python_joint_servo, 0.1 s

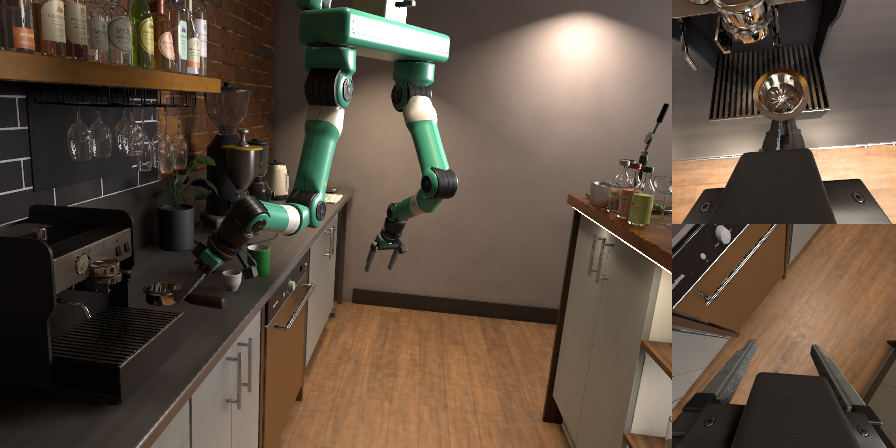R joints 26 -43 109 -1 -41 3, 110 -258 912, 38 -20 -90, -48 -88 0, 80. L joints 103 13 92 -144 91 111, 56 600 1046, 53 30 -79, 49 -87 -1, 10. Torso joints 505. Base. Camera -867 1257 1471, 60 -77 -22, -78 -62 5
right.servo_j([0.458, -0.750, 1.906, -0.024, -0.712, 0.055])
right.gripper.move(0.080)
left.servo_j([1.791, 0.219, 1.599, -2.516, 1.589, 1.941])
left.gripper.move(0.010)
torso.move(0.505)
base.move(0.000, 0.000, 0.000)

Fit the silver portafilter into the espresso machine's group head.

right.servo_j([0.453, -0.749, 1.905, -0.030, -0.711, 0.064])
left.servo_j([1.812, 0.336, 1.513, -2.541, 1.625, 1.961])
left.gripper.move(0.000)
